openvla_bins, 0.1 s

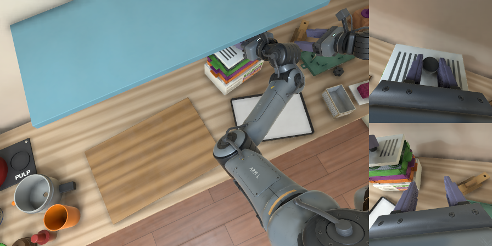R 422 -295 877, -52 -35 78, 72 -67 18, 57. L 191 -298 876, -47 -49 73, 81 -57 14, 33. Base. Camera 959, -8 -34 -94

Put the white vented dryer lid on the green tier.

128 128 128 128 128 128 154 128 129 132 128 128 128 60 128 128 128
